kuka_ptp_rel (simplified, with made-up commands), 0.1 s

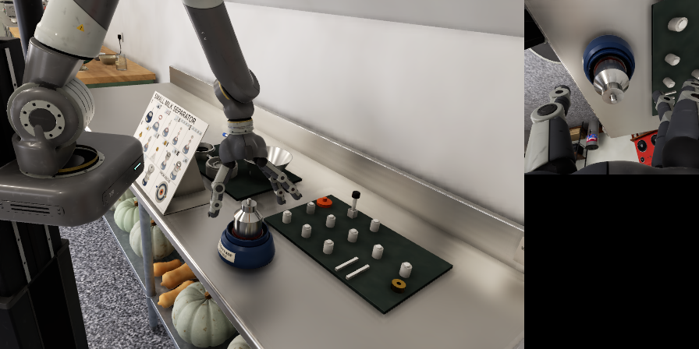R joints -15 19 20 135 -49 35 39, 408 165 152, 16 -15 -98, 92 39 9, 149, tips 0 -86 178, 30 119 162, 0 86 180, -30 118 162. Torso joints 915. Base. Camera 489 -637 620, -6 90 -44, 99 9 6

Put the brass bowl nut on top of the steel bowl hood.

GRIP(152.3)
SET_thumb({thumb_x 0.0, thumb_y 1.7, thumb_z 0.3})
SET_index({index_x 0.0, index_y -1.4, index_z 0.8})
